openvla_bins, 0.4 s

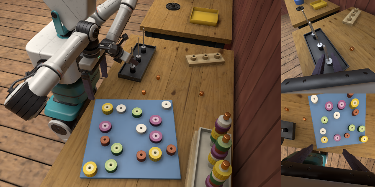R -179 -34 921, 0 68 73, -28 70 -65, 128. L -39 -182 1249, 44 15 88, 75 48 -46, 27. Base. Camera 870, 0 -68 -73

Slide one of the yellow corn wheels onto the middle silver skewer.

128 128 128 128 128 128 255 127 123 120 126 125 130 56 128 128 128
